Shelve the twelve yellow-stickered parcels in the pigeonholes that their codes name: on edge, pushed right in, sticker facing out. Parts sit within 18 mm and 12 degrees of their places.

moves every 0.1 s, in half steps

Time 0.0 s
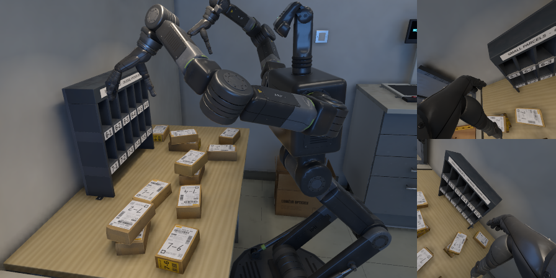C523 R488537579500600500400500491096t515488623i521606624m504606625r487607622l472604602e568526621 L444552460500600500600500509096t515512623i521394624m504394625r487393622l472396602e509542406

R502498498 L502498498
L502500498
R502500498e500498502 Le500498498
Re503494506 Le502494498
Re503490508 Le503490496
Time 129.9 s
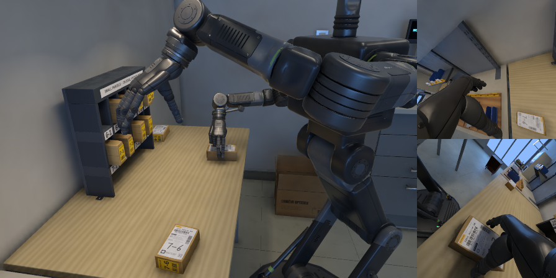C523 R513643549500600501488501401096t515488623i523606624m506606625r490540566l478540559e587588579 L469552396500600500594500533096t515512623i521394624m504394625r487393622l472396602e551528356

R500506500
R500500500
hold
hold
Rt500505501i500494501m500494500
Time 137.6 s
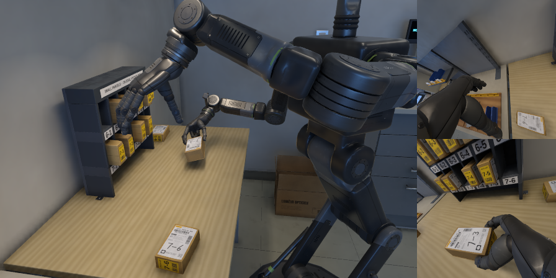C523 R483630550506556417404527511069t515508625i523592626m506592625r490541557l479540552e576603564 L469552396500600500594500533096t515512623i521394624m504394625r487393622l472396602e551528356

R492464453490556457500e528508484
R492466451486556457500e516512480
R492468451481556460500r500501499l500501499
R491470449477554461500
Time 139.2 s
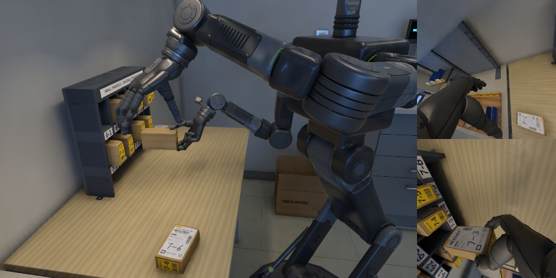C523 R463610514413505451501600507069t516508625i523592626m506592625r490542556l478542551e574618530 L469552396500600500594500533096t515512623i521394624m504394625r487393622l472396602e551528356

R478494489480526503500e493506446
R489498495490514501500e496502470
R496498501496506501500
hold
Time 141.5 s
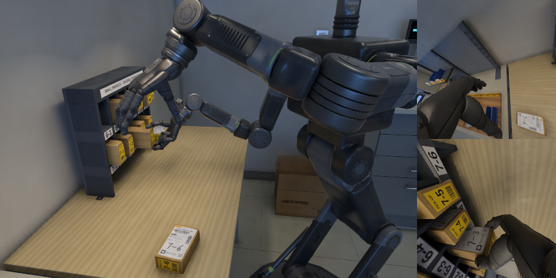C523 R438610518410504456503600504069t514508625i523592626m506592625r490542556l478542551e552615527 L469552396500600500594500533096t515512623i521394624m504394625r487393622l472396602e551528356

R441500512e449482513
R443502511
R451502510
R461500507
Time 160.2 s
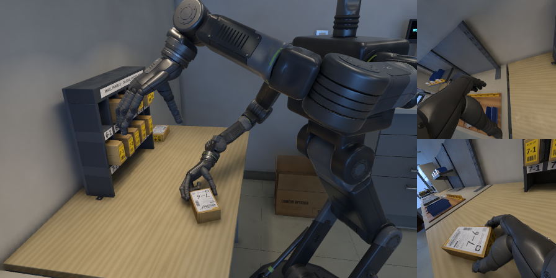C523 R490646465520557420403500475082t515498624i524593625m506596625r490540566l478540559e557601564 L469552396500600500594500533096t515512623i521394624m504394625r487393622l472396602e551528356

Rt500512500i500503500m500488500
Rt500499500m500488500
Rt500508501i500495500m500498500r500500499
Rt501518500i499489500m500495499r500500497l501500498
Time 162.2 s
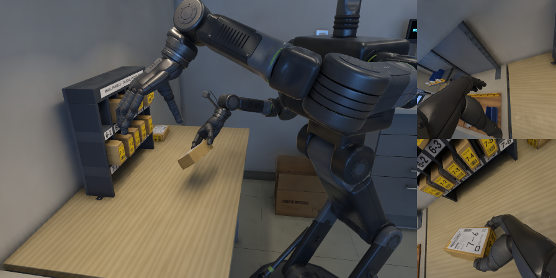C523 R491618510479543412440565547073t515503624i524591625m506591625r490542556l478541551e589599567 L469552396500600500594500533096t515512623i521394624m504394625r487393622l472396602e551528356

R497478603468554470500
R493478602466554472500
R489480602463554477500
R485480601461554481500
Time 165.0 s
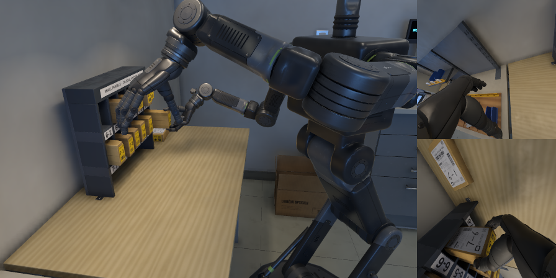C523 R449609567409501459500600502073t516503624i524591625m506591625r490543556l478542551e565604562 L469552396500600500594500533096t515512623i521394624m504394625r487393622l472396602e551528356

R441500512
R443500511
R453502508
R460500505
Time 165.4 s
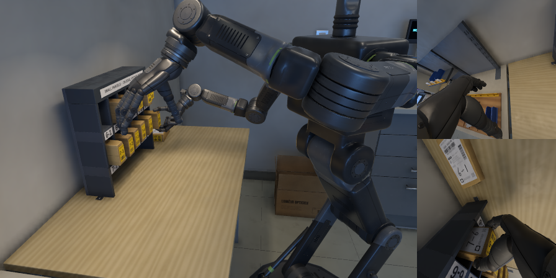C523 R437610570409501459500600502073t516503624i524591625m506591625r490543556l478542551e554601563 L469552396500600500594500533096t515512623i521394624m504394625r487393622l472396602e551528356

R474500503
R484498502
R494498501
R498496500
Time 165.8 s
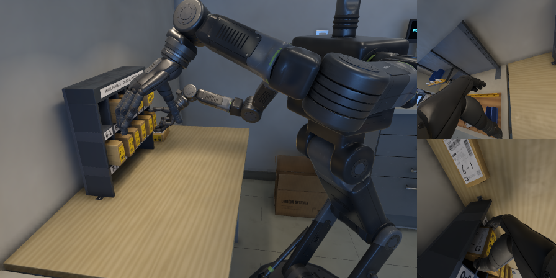C523 R432611570409501459500600502073t515503624i523591625m506591625r490543556l478542551e550599563 L469552396500600500594500533096t515512623i521394624m504394625r487393622l472396602e551528356

hold
hold
R500498500500500500500t500517500i500490501m500491500
R502498500t500506500i500497500m500497500
R502498498t501500500i500501500m500501500
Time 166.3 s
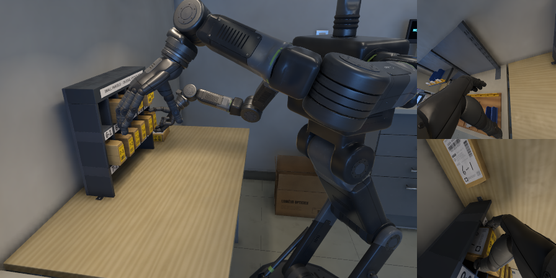C523 R433611571409501459501600502075t514502624i523592625m506592625r490543556l478542551e549599563 L469552396500600500594500533096t515512623i521394624m504394625r487393622l472396602e551528356

R502500498t501499500i500501500m500501500
R504500497t500499500i500502500m500501500
R506502497t500499500i500502500m500502500
R510500497t500495500i500505500m500505500r500499501l500499501
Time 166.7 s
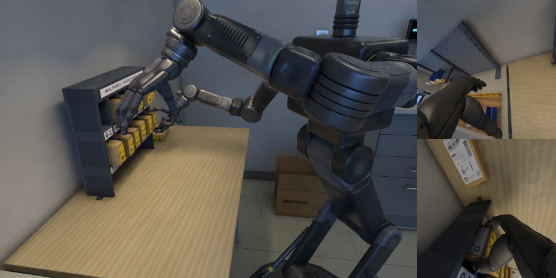C523 R433612570409501460500600502081t515499624i523595625m506594625r490543556l478542551e550599563 L469552396500600500594500533096t515512623i521394624m504394625r487393622l472396602e551528356

R518498498t500491500i500508500m500510500r500500503l500499504
R534494498t500488498i500507500m500511500r500499504l500499503
R552492499504496497500t500493499i500505500r500497505l501498503
R573492507511486492500i500504499r500497504l501498503
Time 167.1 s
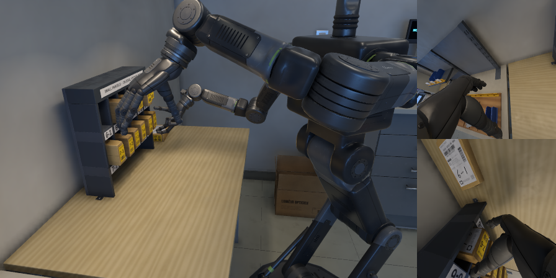C523 R441611570409503458502600504096t515487623i524604625m506606625r490540561l478539555e555601564 L469552396500600500594500533096t515512623i521394624m504394625r487393622l472396602e551528356

R587492517520476485500r500498504l501499503
R590494537530464480500r500500502
R586496555535456477500r500500502l501500502
R578498572541452476500
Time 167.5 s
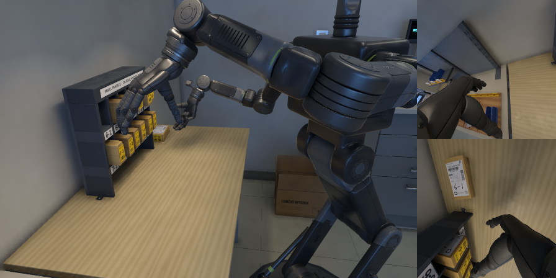C523 R459612579425526440512596527096t515487623i523605624m506606625r490539565l479539558e565594574 L469552396500600500594500533096t515512623i521394624m504394625r487393622l472396602e551528356

R571500583543450476500r500501502
R563500593546450478500
R555502594544452480500
R551502598546452482500
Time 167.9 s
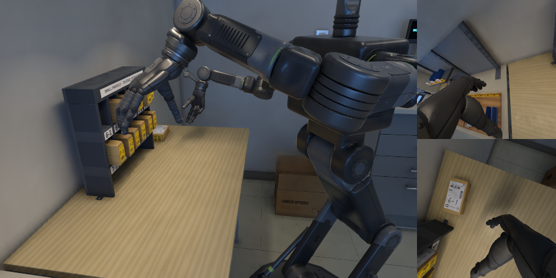C523 R473614598454557431510580559096t515487623i523606624m506606625r490540566l479539559e566580586 L469552396500600500594500533096t515512623i521394624m504394625r487393622l472396602e551528356

R547504599547452486500
R543504597549452488500
R539504600549450490500
R537504600549450492500e504460518
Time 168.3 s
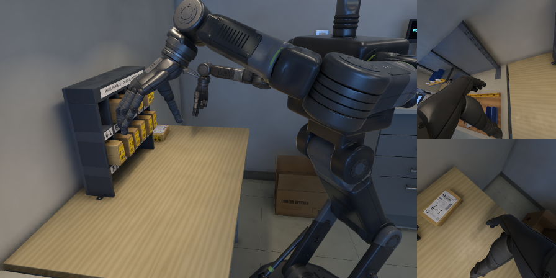C523 R482616619483581443490556582096t515487623i523606624m506606625r490540566l479539559e565569591 L469552396500600500594500533096t515512623i521394624m504394625r487393622l472396602e551528356

R537508598550452494500e512470515
R535508598552452497500e519482510
R533508601552452499500
R533508601551452501500
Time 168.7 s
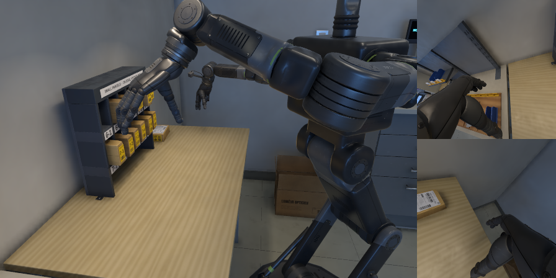C523 R490619641500596472461525588096t515487623i523606624m506606625r490540566l479539559e569565593 L469552396500600500594500533096t515512623i521394624m504394625r487393622l472396602e551528356

R533510597549454504500
R526508579539462505500
R520506558531472506500
R510502533519482504500
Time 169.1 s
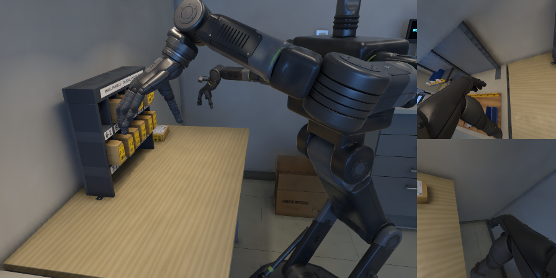C523 R495621657501600498439502579096t515487623i523606624m506606625r490540566l479539559e573566593 L469552396500600500594500533096t515512623i521394624m504394625r487393622l472396602e551528356

R506500513508492503500
R503498504
hold
R500498498502500500500
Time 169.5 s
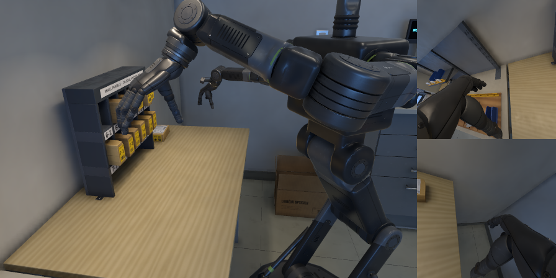C523 R495621659500600500437500578096t515487623i523606624m506606625r490540566l479539559e573567593 L469552396500600500594500533096t515512623i521394624m504394625r487393622l472396602e551528356

hold
hold
B498499502
B492497510
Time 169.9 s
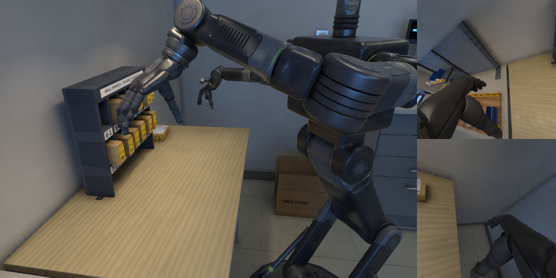C523 R494621658500600500437500578096t515487623i523606624m506606625r490540566l479539559e573567593 L469552396500600500594500533096t515512623i521394624m504394625r487393622l472396602e551528356

B483493521
B474489532
B465484542
B458481551
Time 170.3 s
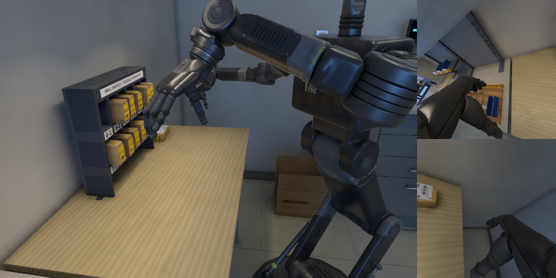C523 R484621656500600500429500571096t515487623i523606624m506606625r490540566l479539559e570567598 L487552392500600500590500543096t515512623i521394624m504394625r487393622l472396602e569528360

B452478559
B447475565
B442472572
B440471575
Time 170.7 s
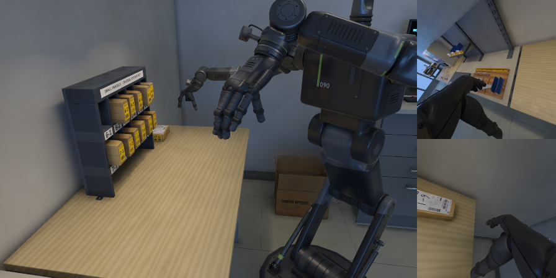C523 R466621649500600500417500555096t515487623i523606624m506606625r490540566l479539559e562567609 L521552391500600500580500560096t515512623i521394624m504394625r487393622l472396602e606528375

B439470576
B439470576
B439470577
B443472573
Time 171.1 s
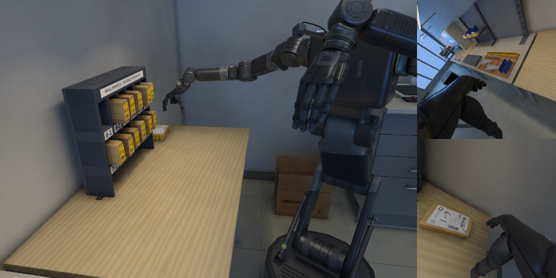C523 R448621637500600500406500535096t515487623i523606624m506606625r490540566l479539559e550567619 L559552398500600500565500576096t515512623i521394624m504394625r487393622l472396602e645528401

B445474568
R499496494500500500500 B450476562
B455479555
B463483546
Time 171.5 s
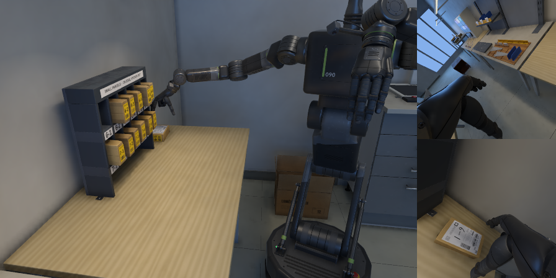C523 R435621625500600500402500518096t515487623i523606624m506606625r490540566l479539559e538567625 L587552410500600500550500587096t515512623i521394624m504394625r487393622l472396602e673528429

B470487537
B479491526
B488495515
hold
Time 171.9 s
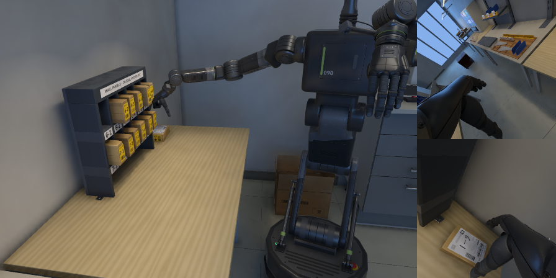C523 R431621619500600500401500511096t515487623i523606624m506606625r490540566l479539559e533567627 L597552415500600500544500590096t515512623i521394624m504394625r487393622l472396602e683528443

hold
hold
hold
hold
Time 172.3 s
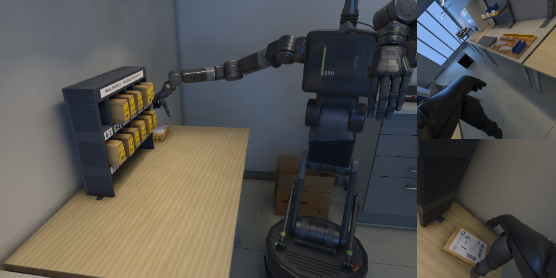C523 R431621619500600500401500511096t515487623i523606624m506606625r490540566l479539559e533567627 L597552414500600500544500590096t515512623i521394624m504394625r487393622l472396602e684528443

hold
hold
hold
hold
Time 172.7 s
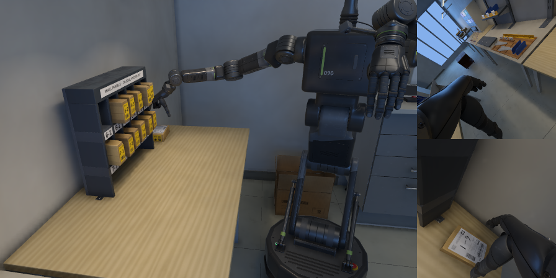C523 R431621619500600500401500511096t515487623i523606624m506606625r490540566l479539559e533567627 L597552414500600500544500590096t515512623i521394624m504394625r487393622l472396602e683528443

R502514498
R500534498
R497556496500498500500
R497568496
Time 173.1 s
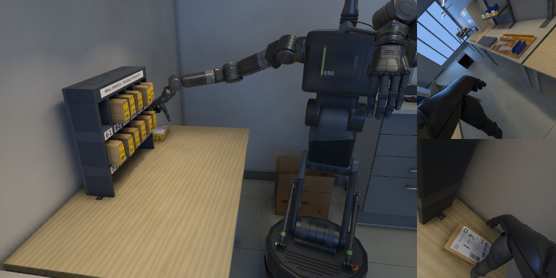C523 R430630619500600500401500510096t515487623i523606624m506606625r490540566l479539559e532569625 L597552414500600500544500590096t515512623i521394624m504394625r487393622l472396602e683528443

R499576496
R502570498
R502552498
R504538497
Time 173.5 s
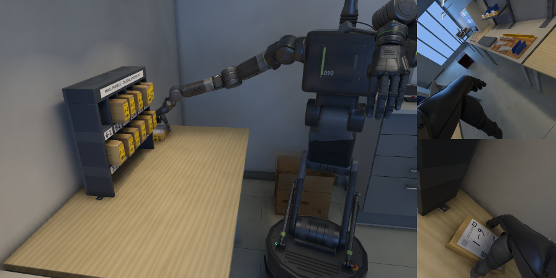C523 R430643618500600500401500510096t515487623i523606624m506606625r490540566l479539559e530574619 L597552414500600500544500590096t515512623i521394624m504394625r487393622l472396602e683528443

R504520499
R504508499
R502500500
hold
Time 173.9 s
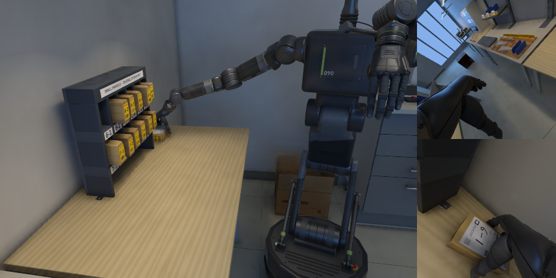C523 R430646618500600500401500510096t515487623i523606624m506606625r490540566l479539559e530576618 L597552414500600500544500590096t515512623i521394624m504394625r487393622l472396602e683528443

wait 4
R502494498
hold
hold
hold
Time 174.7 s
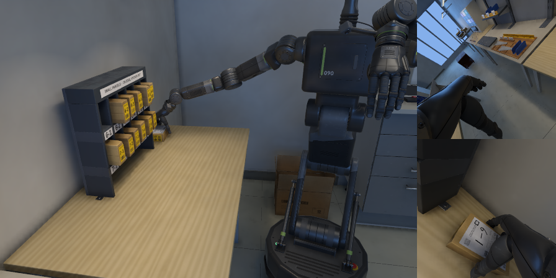C523 R430645618500600500401500510096t515487623i523606624m506606625r490540566l479539559e530575618 L597552414500600500544500590096t515512623i521394624m504394625r487393622l472396602e683528443

Rt500511502i500494501m500494500
Rt500516502i500489501m500489500
Rt500515501i500489500m500488500
Rt500498500i500505499m500488500
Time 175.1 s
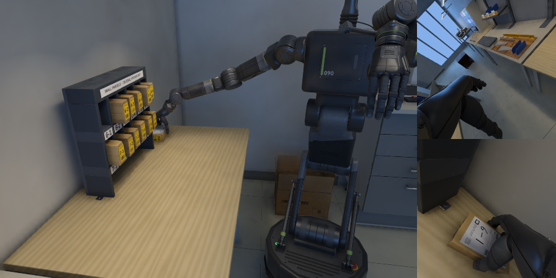C523 R430646618500600500401500510080t515500625i523595626m506595625r490540566l479539559e530575618 L597552414500600500544500590096t515512623i521394624m504394625r487393622l472396602e683528443

Rm500488500
R504496499t500510500i500495500m500498500r500500499l500501500
Rt500526500i500485501m500499500r500500497l500501498
Rt501532499i500484501m500495500
